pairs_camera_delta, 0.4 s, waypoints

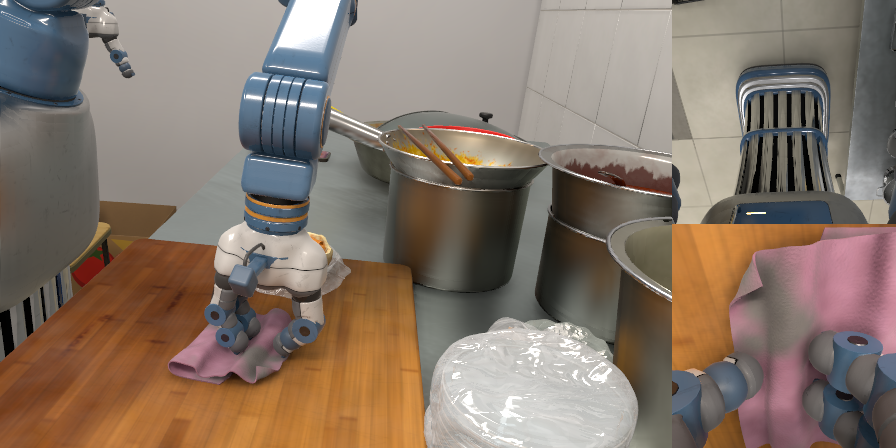R -71 107 610, -13 93 35, -95 -21 22, 21, tips 0 -22 116, 15 22 118, -15 21 118. L -497 -325 1240, -8 94 34, 99 10 -5, 115, tips 0 72 116, 15 -71 117, -15 -71 117. Camera 360, 8 -94 -34

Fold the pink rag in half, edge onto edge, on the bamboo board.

R: position x=-6 y=+1 z=+3 rotation rx=+0.1 ry=+0.0 rz=+0.3 grip=-13 thumb thumb_x=+0 thumb_y=+7 thumb_z=+0 index index_x=+0 index_y=-8 index_z=+0 middle middle_x=+0 middle_y=-8 middle_z=+0 | L: position x=+0 y=+0 z=+0
